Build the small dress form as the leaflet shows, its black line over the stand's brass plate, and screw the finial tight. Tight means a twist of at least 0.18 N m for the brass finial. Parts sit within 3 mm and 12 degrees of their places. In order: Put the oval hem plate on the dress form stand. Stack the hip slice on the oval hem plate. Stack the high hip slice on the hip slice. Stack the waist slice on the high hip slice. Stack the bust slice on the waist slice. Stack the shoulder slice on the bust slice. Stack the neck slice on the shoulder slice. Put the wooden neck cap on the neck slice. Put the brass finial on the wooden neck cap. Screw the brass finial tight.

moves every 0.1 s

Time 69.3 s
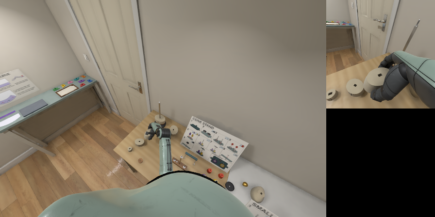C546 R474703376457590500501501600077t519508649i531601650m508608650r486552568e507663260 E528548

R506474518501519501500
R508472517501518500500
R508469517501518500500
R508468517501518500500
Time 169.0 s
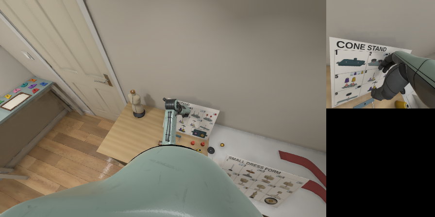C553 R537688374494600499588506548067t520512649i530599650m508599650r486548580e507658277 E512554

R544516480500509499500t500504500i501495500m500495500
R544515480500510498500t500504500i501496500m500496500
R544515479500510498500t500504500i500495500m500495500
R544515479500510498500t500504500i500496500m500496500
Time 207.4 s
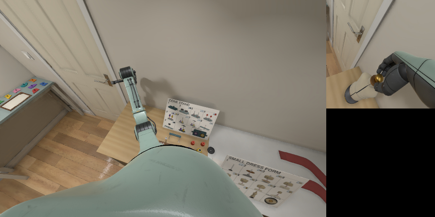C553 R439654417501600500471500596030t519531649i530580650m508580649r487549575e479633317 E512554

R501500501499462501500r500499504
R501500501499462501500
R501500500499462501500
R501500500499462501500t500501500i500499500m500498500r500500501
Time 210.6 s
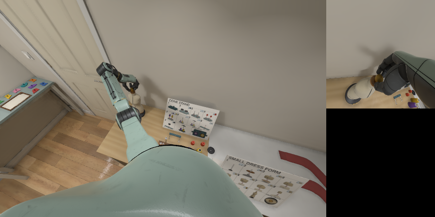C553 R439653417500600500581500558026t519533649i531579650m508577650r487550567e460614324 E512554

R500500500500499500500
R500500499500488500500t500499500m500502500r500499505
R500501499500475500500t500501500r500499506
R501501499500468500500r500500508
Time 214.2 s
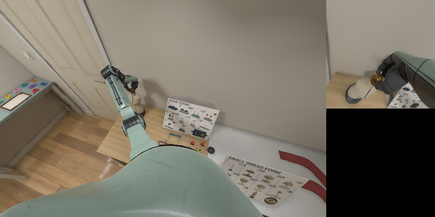C553 R439654417499600500565500576021t518536648i531577650m508576650r487552567e464622320 E512554

R500500501499526499500t501506498i499498499m500498499
R500500501499512499500t501500500i500501500m500499500
R500499501500496499500m500501500
R500499501500481500500t501500500
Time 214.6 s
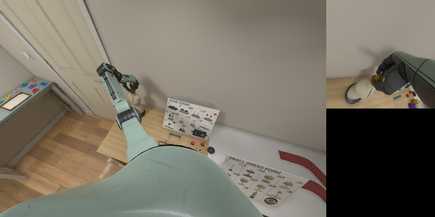C553 R439654417500600500579500562023t518534649i531577650m508576650r487552567e461616323 E512554

R501500500499471500500t501500500i500501500m500501500
R501501500500465500500t500499500i500502500m500501500
R501501500500462500500t500497500i500503500m500503500
R501500499500462501500i500502500
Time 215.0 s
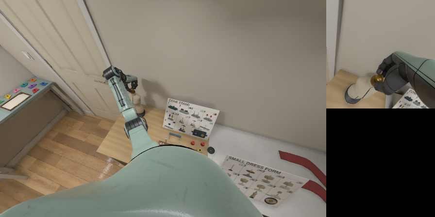C553 R439654417501600500539500592027t519533649i531579650m508578650r487552567e469628317 E512554

R501500499500462501500
R501500500500462501500m500501500r500498504
R501500500500462501500r500498506
R501501500500462501500t501501500r500499506
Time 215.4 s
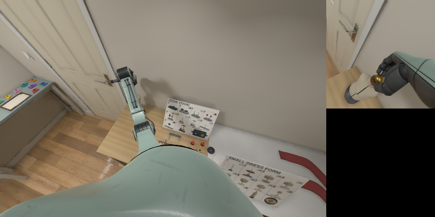C553 R439654417501600500482500598030t519531649i531580650m508580650r487550570e478633316 E512554

R501500500500461501500r500499507
R500499501499462501500r500499506
R500500501499462501500r500498505
R501500501499461501500r500499503
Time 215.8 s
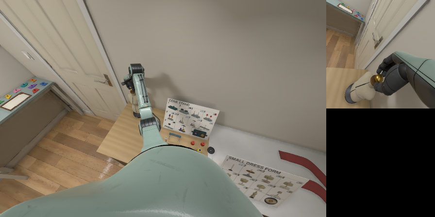C553 R439654417501600500431500572029t519532649i531580650m508580650r487549578e484629322 E512554

R501500500499462501500t500502500i500499500m500498500
R501499500499464501500t500505500i500496500m500495500
R500500500499467501500
R500499500499478501500t500504500i500496500m500496500
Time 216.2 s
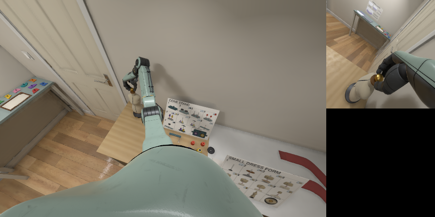C553 R439654417501600500403501525023t520535649i531578650m508577650r487548579e487617333 E512554

Rt500503499i500499500m500499499
R501500499500510500500t500507498i499498499m500498498r500500497
R500500499500524500500t501511497i499496499m500496498r500500496
R500500499500532500500i499495498
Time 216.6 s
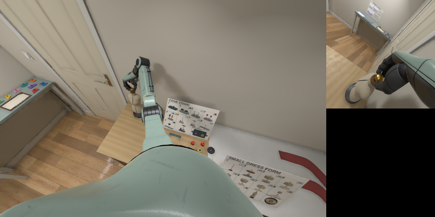C553 R439654417500600500406500535022t519536648i531578650m508577649r487548577e487620331 E512554

R499500500500536500500t502510497i499494498m500495498r500500497
R499500500500538500500m500494498r500500497
R499499499500538500500i499495499r500500497
R499499500500539499500t502511498m500495499r500501497
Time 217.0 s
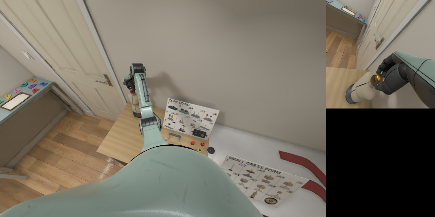C553 R439654417499600499439500579021t519536648i531577649m508576649r487548573e484631321 E512554

R499500500500539499500r500501497
R499499500501538499500
R499500500501538499500t502511497r500501497
R499500501500539499500
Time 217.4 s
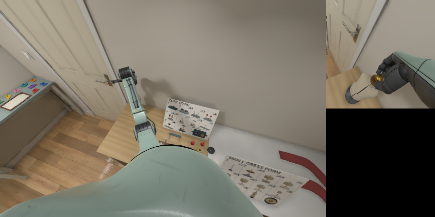C553 R439654417499600500493500600021t519536649i531577650m508576650r487550570e477633316 E512554

R499500501500539499500
R499500501500538499500r500502498
R499500501500538499500
R499500501500538499500
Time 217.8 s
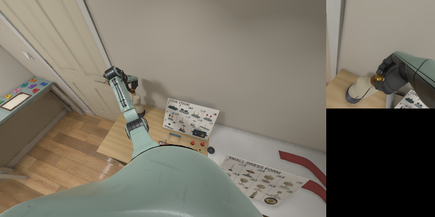C553 R439654417499600500549501587021t519536649i531577650m508575650r487552567e467626318 E512554

R499500501500536499500
R499499501500531499500t502508498i500497499m500497499
R500499501500518499500t501502500i500499500m500499500
R500499501499506499500t500499500i500501500m500501500
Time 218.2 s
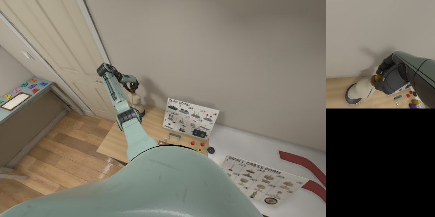C553 R439654417499600501581500559022t518535649i531577650m508576650r487552567e460615324 E512554

R500499501
Rt501500500i500501500m500501500
Rt501500500i500502500m500501500
Rt501498500i500503500m500503500
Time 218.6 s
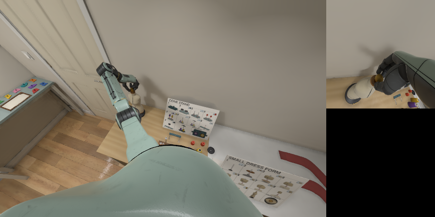C553 R439654417500600500582500558025t518533649i531578650m508577650r487552567e460614324 E512554

Ri500502500
R500500500500497500500
R500500500500485500500m500501500r500498504
R501500499500474500500m500501500r500497507
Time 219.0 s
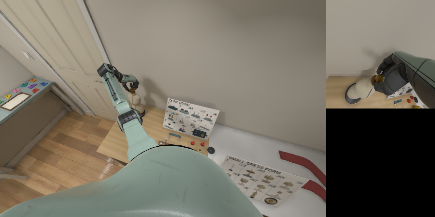C553 R439654417500600499572500570029t519532649i531580650m508580650r487551569e461617323 E512554

R502500499501467500500r500497509
R501500499500463501500r500498508
R501501499500462501500
R501500500500462501500r500500503
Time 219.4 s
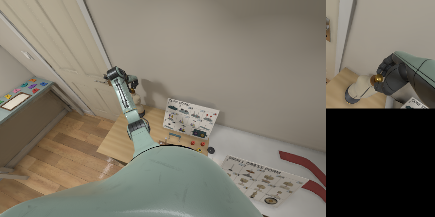C553 R439654417500600500524500597029t519532649i531580650m508581650r487548578e470629317 E512554

R500500501500462501500
R500500501500462501500r500500501
R501501500500462501500
R501500500500462501500
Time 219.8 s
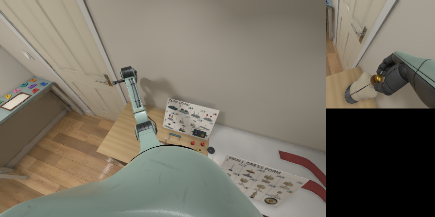C553 R439654417501600500473500596029t519532649i531580650m508581650r487548579e479633317 E512554

R501499500500462501500
R500499501499462501500
R500500501499462501500
R501500500499462501500t500501500m500499500
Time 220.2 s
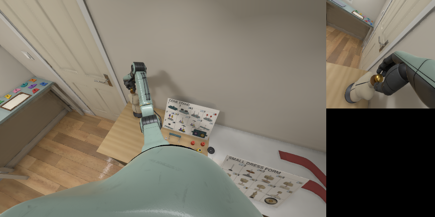C553 R439654417501600500420501560029t519532649i531580650m508581650r487548579e485628324 E512554

R501500500499463501500t500505500i500497500m500496500
R500499500499465501500i500496500m500495500
R500499500499473501500t500505500i500496500m500495500
R500499500499487501500t500502499i500500499m500499499
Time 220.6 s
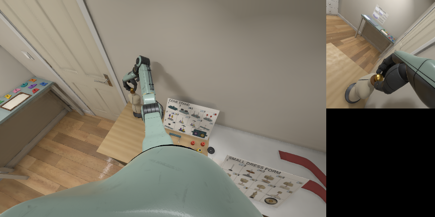C553 R439654417500600500402500519023t519535649i531578650m508576650r487548579e487615334 E512554

R500499500499503501500t501506498i499498499m500498498r500500498
R500500499500519500500t501510497i499496499m500497498r500500496
R500500499500529500500t501511497i499495499
R500500499500534500500m500496499r500500496
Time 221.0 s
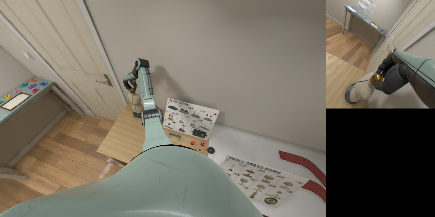C553 R439654417500600500412500547021t519537648i531578650m508576649r487548576e487622329 E512554

R499500499500538500500i499495499r500500497
R499500499500539500500r500500497
R499500499500539500500r500501497
R499500500500538499500
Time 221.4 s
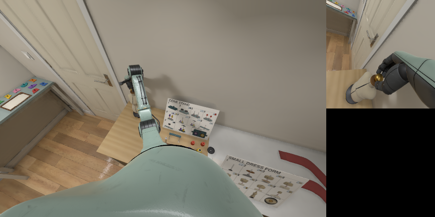C553 R439654417499600499453500588021t519537648i530578650m508576649r487549572e483632320 E512554

R499500500500538499500r500501497
R499500500500539499500
R499500500500539499500r500501497
R499500501500539499500
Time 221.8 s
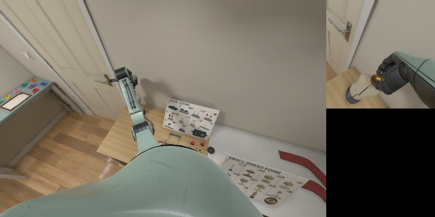C553 R439654417499600499509501600021t518536648i530577650m508576649r487550569e476633316 E512554

R499500501500539499500
R499500501500538498500r499502499
R499500501500538498500
R499500501500537499500
